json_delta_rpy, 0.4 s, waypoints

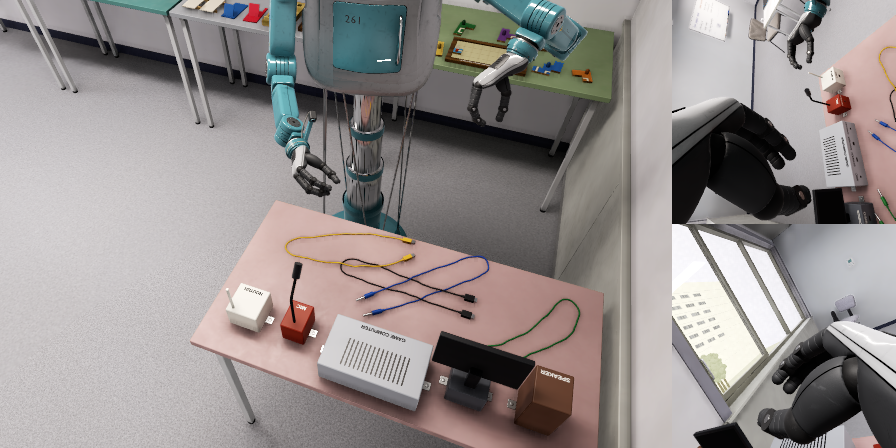R 544 -42 414, 40 89 -22, 91 -36 21, 28, tips 15 25 124, 21 68 125, 4 69 125. L 455 310 586, 39 16 -91, -38 93 0, 30, tips 15 -24 124, 21 -69 126, 4 -69 125. Base. Camera 1374 104 1286, -63 -10 -77, -15 99 -1

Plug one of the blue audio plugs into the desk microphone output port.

{"right": {"position": {"x": 32.4, "y": 85.0, "z": 40.7}, "rotation": {"roll": -17.3, "pitch": 1.4, "yaw": 20.7}, "grip": 0.29, "thumb": {"thumb_x": 0.2, "thumb_y": -0.5, "thumb_z": 0.3}, "index": {"index_x": 0.0, "index_y": 0.3, "index_z": 0.2}, "middle": {"middle_x": 0.0, "middle_y": 0.1, "middle_z": 0.0}}, "left": {"position": {"x": 0.1, "y": -0.1, "z": -0.1}, "thumb": {"thumb_x": 0.2, "thumb_y": 0.3, "thumb_z": 0.4}, "middle": {"middle_x": 0.0, "middle_y": 0.6, "middle_z": 0.2}}, "base": {"forward": 0.0, "left": 0.1, "turn_left": 0.0}}
